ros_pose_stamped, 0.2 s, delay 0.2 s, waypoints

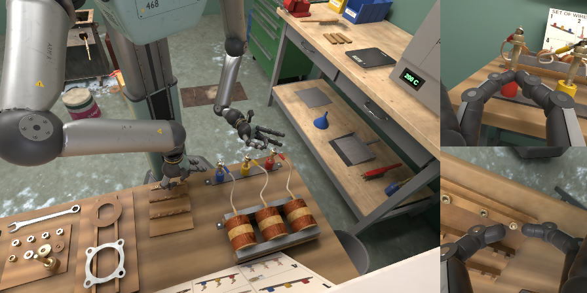R 312 -171 22, 0 -1 -100, 0 100 -1, 17, tips 0 -18 129, 23 101 131, 0 16 130, -23 103 129. L 416 159 63, 94 -28 19, -30 -95 10, 0, tips 0 10 145, 23 -95 135, 0 -5 147, -23 -92 137. Base. Camera 728 -372 762, -46 44 -77, 67 74 3
right_pose: {position: {x: 0.3115, y: -0.1711, z: 0.0218}, orientation: {x: -0.002, y: 1.000, z: -0.005, w: 0.001}}
right_gripper: {position: 0.0170}
right_thumb: {thumb_x: 0.0000, thumb_y: -0.0183, thumb_z: 0.1291}
right_index: {index_x: 0.0230, index_y: 0.1011, index_z: 0.1306}
right_middle: {middle_x: 0.0000, middle_y: 0.0164, middle_z: 0.1304}
right_ring: {ring_x: -0.0230, ring_y: 0.1027, ring_z: 0.1291}
left_pose: {position: {x: 0.4157, y: 0.1590, z: 0.0634}, orientation: {x: 0.635, y: -0.059, z: 0.756, w: 0.149}}
left_gripper: {position: 0.0000}
left_thumb: {thumb_x: 0.0000, thumb_y: 0.0095, thumb_z: 0.1452}
left_index: {index_x: 0.0230, index_y: -0.0955, index_z: 0.1354}
left_middle: {middle_x: 0.0000, middle_y: -0.0045, middle_z: 0.1468}
left_ring: {ring_x: -0.0230, ring_y: -0.0920, ring_z: 0.1373}
base: {forward: 0.0000, left: 0.0000, turn_left: 0.000}

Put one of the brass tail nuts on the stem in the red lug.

right_pose: {position: {x: 0.3113, y: -0.1696, z: 0.0173}, orientation: {x: 0.001, y: 1.000, z: -0.005, w: 0.000}}
right_thumb: {thumb_x: 0.0000, thumb_y: -0.0180, thumb_z: 0.1289}
right_index: {index_x: 0.0230, index_y: 0.1031, index_z: 0.1286}
right_middle: {middle_x: 0.0000, middle_y: 0.0173, middle_z: 0.1305}
right_ring: {ring_x: -0.0230, ring_y: 0.1025, ring_z: 0.1292}
left_pose: {position: {x: 0.4153, y: 0.1588, z: 0.0632}, orientation: {x: 0.635, y: -0.059, z: 0.756, w: 0.149}}
left_gripper: {position: 0.0003}
left_thumb: {thumb_x: 0.0000, thumb_y: 0.0066, thumb_z: 0.1438}
left_index: {index_x: 0.0230, index_y: -0.0957, index_z: 0.1354}
left_middle: {middle_x: 0.0000, middle_y: -0.0005, middle_z: 0.1448}
left_ring: {ring_x: -0.0230, ring_y: -0.0914, ring_z: 0.1376}
base: {forward: 0.0001, left: 0.0000, turn_left: 0.000}
